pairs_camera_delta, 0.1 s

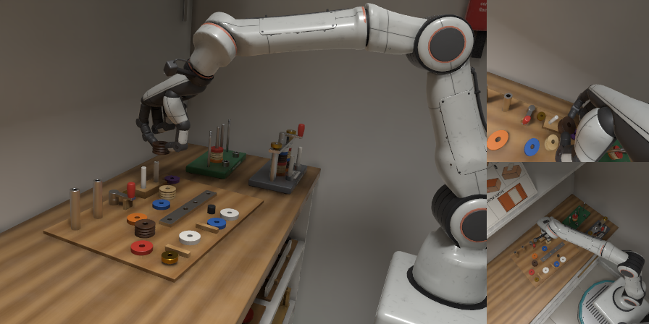R -187 -29 958, -9 95 31, -78 -26 57, 19, tips 24 39 154, 25 94 156, 9 64 89, -15 61 79, -31 60 72. Base. Camera 1276, 9 -95 -31

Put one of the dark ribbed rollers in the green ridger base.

position x=+16 y=-17 z=+31 rotation rx=+0.8 ry=-8.5 rz=-2.9 grip=-15 thumb thumb_x=+0 thumb_y=+5 thumb_z=-2 index index_x=+1 index_y=-6 index_z=-2 middle middle_x=+0 middle_y=+0 middle_z=+0 ring ring_x=+0 ring_y=+0 ring_z=-1 little little_x=+1 little_y=+0 little_z=+0 | base forward=+0 left=+0 turn_left=+0.0
